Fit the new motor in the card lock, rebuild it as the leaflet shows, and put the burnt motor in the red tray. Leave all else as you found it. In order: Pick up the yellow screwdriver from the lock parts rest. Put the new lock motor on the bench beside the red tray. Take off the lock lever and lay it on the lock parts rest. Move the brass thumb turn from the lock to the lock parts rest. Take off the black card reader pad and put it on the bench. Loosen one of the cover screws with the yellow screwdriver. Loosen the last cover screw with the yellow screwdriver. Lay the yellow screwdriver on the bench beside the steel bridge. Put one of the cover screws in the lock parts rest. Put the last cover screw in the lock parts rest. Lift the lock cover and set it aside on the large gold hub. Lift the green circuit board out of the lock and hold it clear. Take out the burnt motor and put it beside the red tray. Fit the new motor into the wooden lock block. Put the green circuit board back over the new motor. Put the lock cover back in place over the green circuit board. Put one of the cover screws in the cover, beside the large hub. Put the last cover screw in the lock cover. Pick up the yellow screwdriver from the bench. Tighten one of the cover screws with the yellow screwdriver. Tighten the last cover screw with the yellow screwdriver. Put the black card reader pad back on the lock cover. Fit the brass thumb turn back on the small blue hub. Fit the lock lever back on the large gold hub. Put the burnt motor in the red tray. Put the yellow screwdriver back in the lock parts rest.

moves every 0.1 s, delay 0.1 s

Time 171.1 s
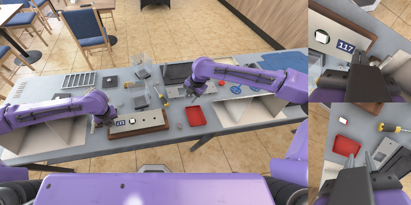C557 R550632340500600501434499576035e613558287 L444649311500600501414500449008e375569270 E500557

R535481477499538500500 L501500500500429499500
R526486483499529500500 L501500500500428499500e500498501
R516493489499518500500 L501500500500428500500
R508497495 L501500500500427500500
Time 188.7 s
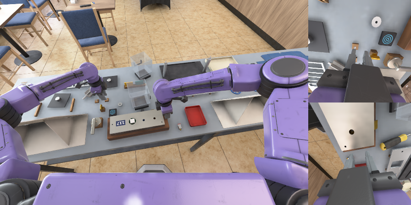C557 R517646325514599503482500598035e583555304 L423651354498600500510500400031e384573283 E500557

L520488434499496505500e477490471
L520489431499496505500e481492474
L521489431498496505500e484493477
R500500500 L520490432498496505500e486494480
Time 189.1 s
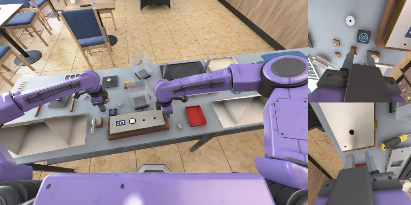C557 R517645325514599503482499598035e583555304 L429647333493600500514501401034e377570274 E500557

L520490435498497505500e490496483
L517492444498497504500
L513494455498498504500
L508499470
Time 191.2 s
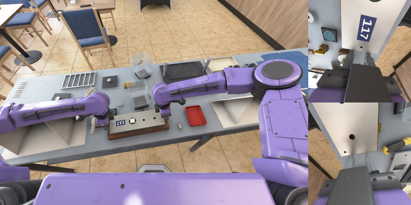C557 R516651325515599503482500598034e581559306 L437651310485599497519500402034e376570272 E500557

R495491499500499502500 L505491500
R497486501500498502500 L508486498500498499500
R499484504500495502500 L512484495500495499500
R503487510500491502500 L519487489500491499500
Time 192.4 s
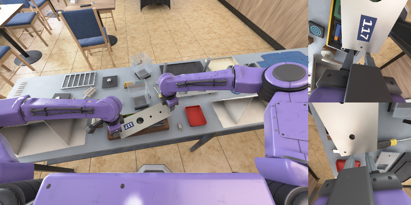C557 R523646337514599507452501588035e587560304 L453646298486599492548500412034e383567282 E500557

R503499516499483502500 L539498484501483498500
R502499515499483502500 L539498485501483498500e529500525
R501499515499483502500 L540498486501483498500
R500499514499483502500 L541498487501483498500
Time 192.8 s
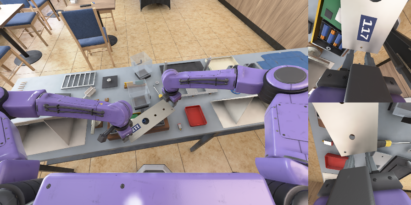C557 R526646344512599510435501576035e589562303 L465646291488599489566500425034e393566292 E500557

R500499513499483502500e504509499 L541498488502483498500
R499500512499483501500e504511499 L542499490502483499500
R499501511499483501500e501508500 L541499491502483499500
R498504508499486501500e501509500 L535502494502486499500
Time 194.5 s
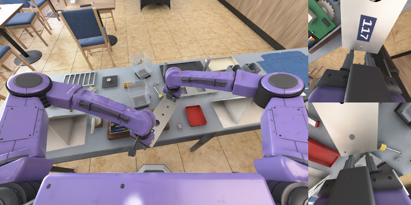C557 R527650352508599513415500553035e590568303 L485650284491599486585500448034e412567303 E500557

R503478497499509502500 L495483503501495500500e492488496
R502473488498519503500e508483495 L492478513502490500500e485486493
R502473478496532505500e512481493 L486480530505480499500e475486487
R502476470495542507496e514481491 L481485545506471499506e467488483
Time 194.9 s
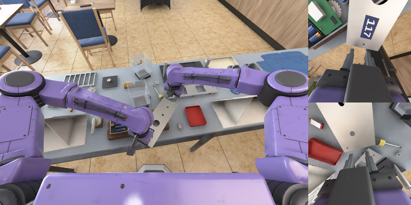C557 R528643350508599510425499566035e592563302 L483645287493599487590501456034e407564301 E500557

R503478467494547508500e516480489 L476489556508465498500e466490480
R502481467494547507500e517480488 L474491560508462499500e470491481
R502484472495540506500e514484489 L475492558509463499500e476492484
R501488478496531505500 L477494553508466499500e481494486
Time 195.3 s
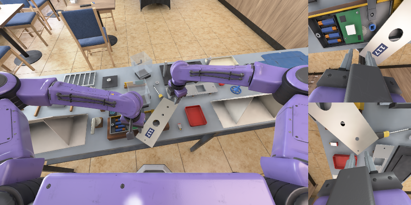C557 R529636340502600503466498594031e597557299 L475641305498600494600502495040e398560295 E500557

R501493486497519503500 L483500540506475499500e488498491
L488507525504484499500e493503495
L494508512e499504499
L497506505e500503500
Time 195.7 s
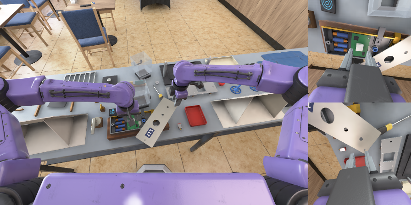C557 R529634337500600500482500598031e599555297 L471642315500600499599500517040e395560293 E500557

Le500502500
hold
hold
hold
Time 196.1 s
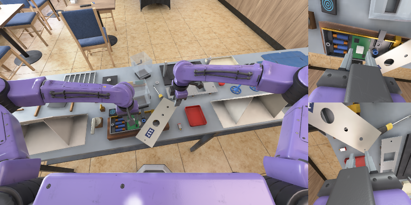C557 R529634337500600500482500598031e599555297 L470643316500600500598500518040e394561293 E500557

L501507499
L502514499500499500500
L502520499
L501521500
L500516500
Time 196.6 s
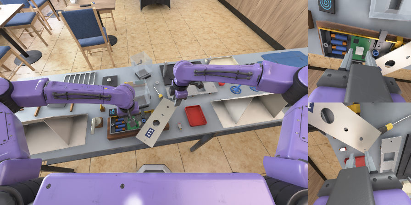C557 R529634337500600500482500598031e599555297 L471647316500600500598500519040e396563294 E500557

hold
hold
hold
hold
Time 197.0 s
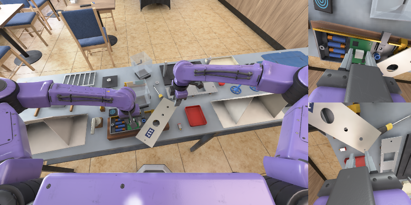C557 R529634337500600500482500598031e599555297 L471650316500600500598500519040e396564294 E500557

L500500499501500500460
hold
hold
hold
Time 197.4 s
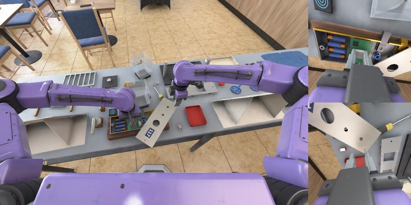C557 R529634337500600500482500598031e599555297 L471650316500600501598500519023e396564294 E500557

L500495500
L500487500e496497497
L494476499
L484466497
L470459495
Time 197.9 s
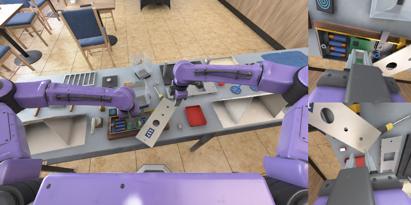C557 R529634337500600500482500598031e599555297 L470645315500600501598500519023e393561292 E500557

L458456492e462484460
L450456490e459491452
L446456489
L445456490
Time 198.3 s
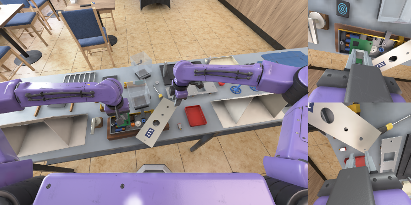C557 R529634337500600500482500598031e599555297 L459633314501600501598499519023e384558282 E500557

L445456490
L445456490
L445456489
L445456489
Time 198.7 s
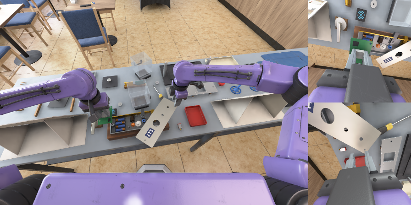C557 R529634337500600500482500598031e599555297 L439618310501600501598499519023e370559258 E500557

L445456489
L446457490
L448459491
L455465492
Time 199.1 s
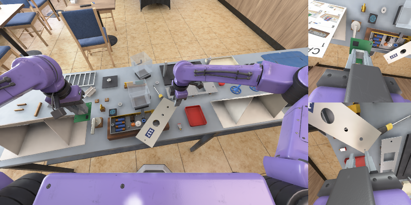C557 R529634337500600500482500598031e599555297 L422603307501600501598499519023e367566243 E500557

L465472494
L476481496
hold
hold
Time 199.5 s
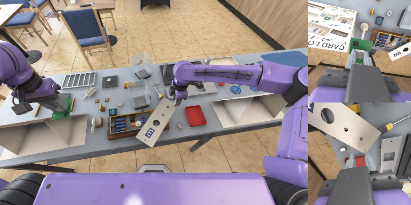C557 R529634337500600500482500598031e599555297 L411595305500600501598500519023e366568239 E500557

hold
hold
R491501498500493500500
R480502495500485500500
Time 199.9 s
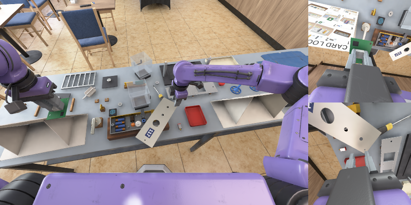C557 R529634337500600500482500598031e599555297 L410594305500600501598500519023e366568239 E500557

R464505490500473500500
R451507486500463500503e467510518
R440508483500455500500e460514520
R434508481500451500500e454517520
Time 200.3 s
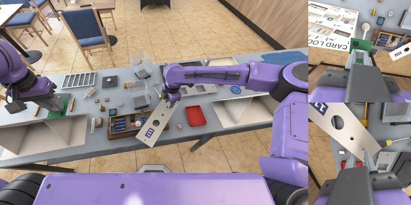C557 R518636334500600500453500588031e593556301 L410594305500600501598500519023e366568239 E500557

R432508480500449501500e450519518
R431509479500448501503e447520515
R431509480500448501503e443523512
R431509480501448501496e441523508
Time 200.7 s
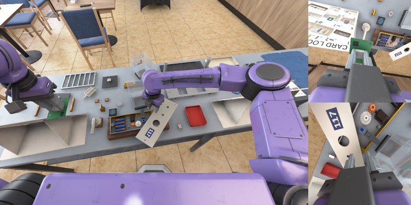C557 R496639327500600499413501550034e577562307 L410594305500600501598500519023e366568239 E500557

R433508480501449501500e443521504
R438509481501453501500e447521499
R453512486500464501500e459521497
R469514491500477501500
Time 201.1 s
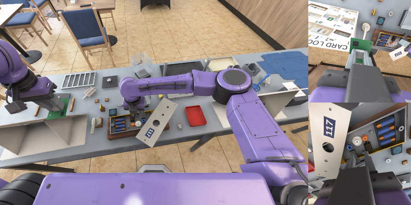C557 R475642321501600500400501497030e558569309 L410594305500600501598500519023e366568239 E500557

R485512496500488501500
hold
R499503500
hold
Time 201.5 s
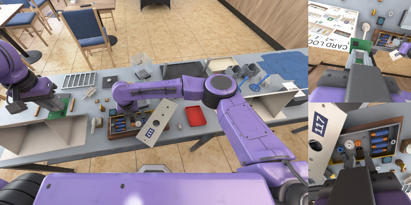C557 R469645320500600500402500482030e551574308 L410595305500600501598500519023e366569239 E500557

hold
hold
R500505500
R500510499500499500500
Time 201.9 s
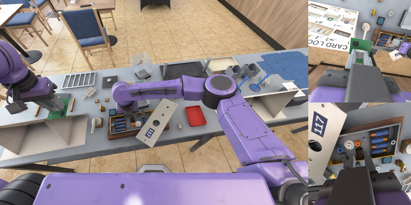C557 R469646320500600500402500482030e551574308 L410595305500600501598500519023e366569239 E500557

R500516499
R500519499
R500519500
R500517500501500500500
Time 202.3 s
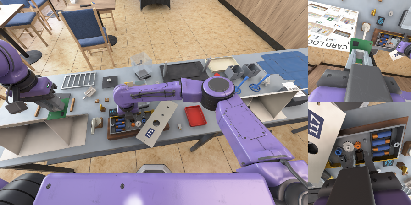C557 R469651319500600500402500481030e550577307 L410595305500600501598500519023e366569239 E500557

hold
R500506499
hold
hold
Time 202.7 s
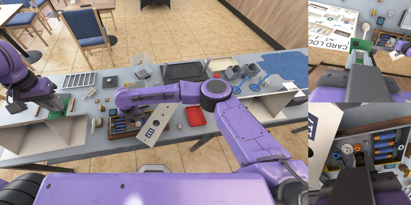C557 R469654319500600500402500481030e550578307 L410595305500600501598500519023e366569239 E500557

hold
R500500500500500500470
hold
hold
hold
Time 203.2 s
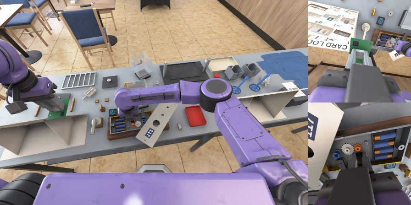C557 R469654319500600501402500481019e549578307 L410595305500600501598500519023e366569239 E500557

R500496500e502502500
R500488500
R500478500
R500467500
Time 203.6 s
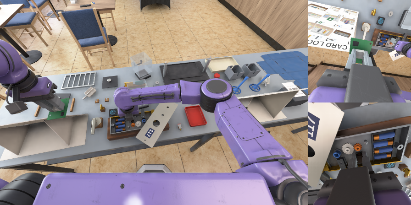C557 R469651319500600501402500481019e550577307 L410595305500600501598500519023e366569239 E500557

R511466501
R528470504e529481505
R547480507499501499500e546488504 Le500501501
R561489509e557492501
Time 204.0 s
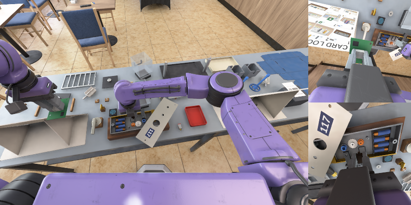C557 R476641320500600501402500481019e558570309 L411594305500600501598500519023e367568239 E500557

R568494510e562494497
R571499509e565497492
R571500509500501500500e565499487
R570500509e563499483
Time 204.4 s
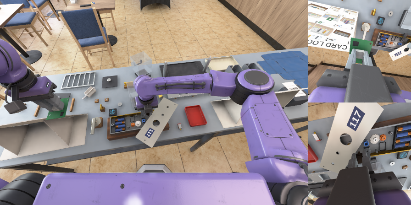C557 R497640324500600501402500482019e578569307 L410594304500600501598500519023e366568239 E500557

R570500509e561499478
R571500509499501499500e557500475
R571502509e555502471
R570505509499501499500e552504468
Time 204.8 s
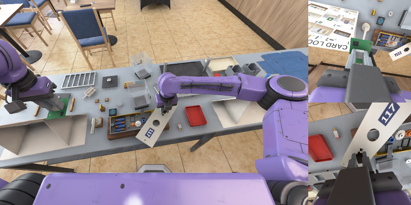C557 R517640326499600501401500483019e593569302 L410594305500600501598500519023e366568239 E500557

R563514508500501499500
R550527506
R534540504
R519549503e506522493
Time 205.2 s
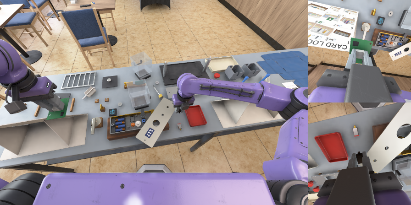C557 R536647329500600500401500484019e609572292 L410594305500600501598500519023e366568239 E500557

R509550501e499524498
R503543500e496523500
R501534500
R500526500
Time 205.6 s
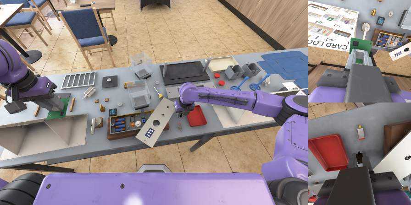C557 R539661329501600500401501484019e608579291 L410594304500600501598500519023e366568239 E500557

R500518500
hold
hold
hold
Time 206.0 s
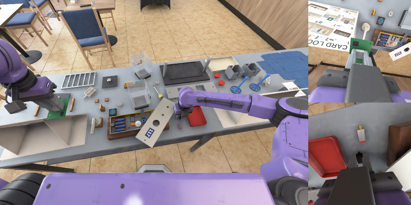C557 R539665330500600500401500484019e608581291 L410594305500600501598500519023e366568239 E500557

hold
R500500499500500500516
hold
hold
R500500500
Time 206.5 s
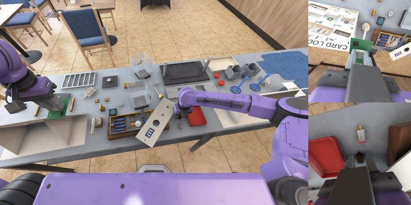C557 R539666329500600500401500484035e608581291 L410594305500600501598500519023e366568239 E500557

R500499500
R500493500
R500485500
R500474500
R500467497
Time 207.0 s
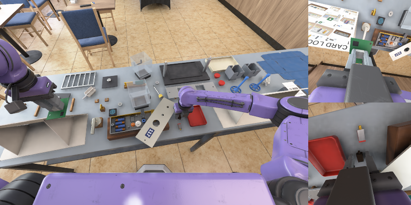C557 R539663329500600500401500484035e608580291 L410594305500600501598500519023e366568239 E500557

R499467483e512486492
R499473467e515489488
R498487455e515494487
R498499453499500500504e512501488
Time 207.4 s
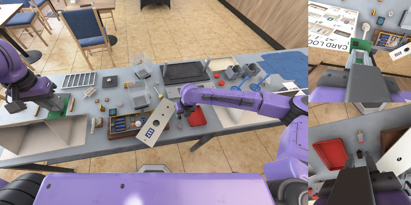C557 R538653322500600501401500484035e612575288 L410594305500600501598500519023e366568239 E500557

R499510464e506504493
R499515479499500500500e502506497
R500513491500500500497e500505499
Re499503500
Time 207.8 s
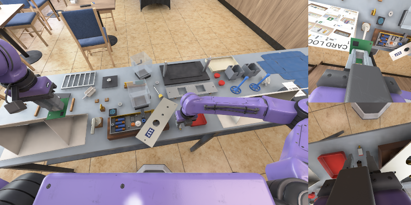C557 R538656313500600500401500484039e614576287 L410594305500600501598500519023e366568239 E500557

R500503499500500500500
hold
hold
hold
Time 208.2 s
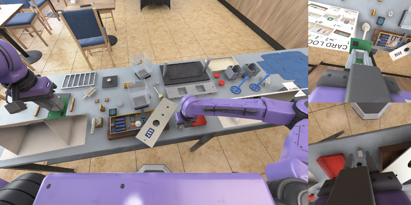C557 R538657312500600500401500484036e614577286 L410594305500600501598500519023e366568239 E500557

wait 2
R499505501
R498510501
R498516501
R499519501
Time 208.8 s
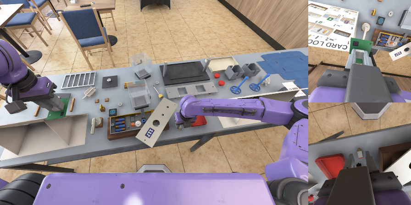C557 R538660313500600500401500484036e613578287 L410594305500600501598500519023e366568239 E500557

R500519501
R500517500e497512500
R500512500e499509499
R500506500
